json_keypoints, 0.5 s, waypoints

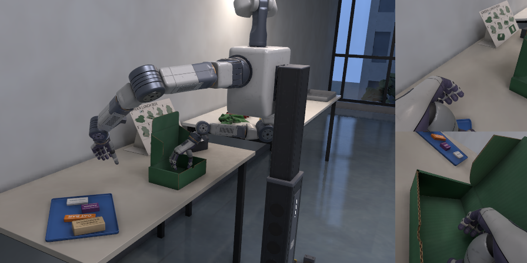R 418 -28 833, 1 1 -100, 66 76 2, 55, tips 15 12 124, 21 82 125, 4 82 125, -13 84 122, -27 85 109. L 515 366 972, -14 -38 -91, -90 44 -4, 63, tips 15 -8 124, 21 -86 125, 4 -85 125, -12 -85 122, -27 -88 109. Base. Camera -541 1512 1509, 48 -84 -26, -86 -50 3
{"right": {"points": [416.8, -29.5, 952.9, 393.6, -56.0, 832.2, 442.8, 0.7, 833.7], "thumb": [15.1, 12.1, 124.1], "index": [21.3, 82.1, 125.1], "middle": [4.2, 82.4, 124.8], "ring": [-12.5, 83.5, 121.8], "little": [-27.1, 85.5, 109.1]}, "left": {"points": [532.1, 411.2, 1081.7, 478.1, 383.5, 970.2, 552.3, 347.5, 973.8], "thumb": [15.0, -8.0, 124.3], "index": [21.4, -85.6, 125.4], "middle": [4.1, -85.5, 125.1], "ring": [-12.1, -85.5, 121.6], "little": [-27.4, -88.2, 109.0]}, "base": [0.0, 0.0, 0.000]}

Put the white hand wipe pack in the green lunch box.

{"right": {"points": [340.9, -51.6, 1021.6, 317.1, -79.0, 900.8, 367.7, -20.6, 902.3], "thumb": [14.6, 10.2, 124.1], "index": [21.2, 82.2, 125.1], "middle": [4.3, 82.3, 124.7], "ring": [-12.4, 83.0, 121.7], "little": [-27.2, 85.1, 109.2]}, "left": {"points": [569.7, 432.5, 1099.0, 540.0, 446.0, 976.3, 606.8, 397.6, 982.7], "thumb": [14.9, -7.8, 124.2], "index": [21.4, -85.7, 125.4], "middle": [4.1, -86.1, 125.0], "ring": [-12.0, -85.4, 121.5], "little": [-27.3, -87.7, 108.8]}}
